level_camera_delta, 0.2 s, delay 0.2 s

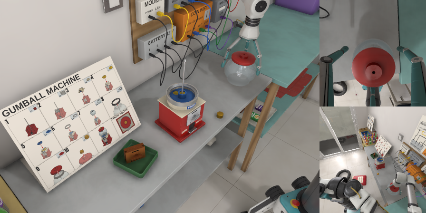R 390 711 1073, 0 100 0, 99 0 13, 171, tips 0 -92 199, 79 46 200, -80 46 200. Base. Camera 802, 0 68 74, 100 0 0

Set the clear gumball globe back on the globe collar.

R500533500500500500477t500514502i485491502m515491502 B500500500
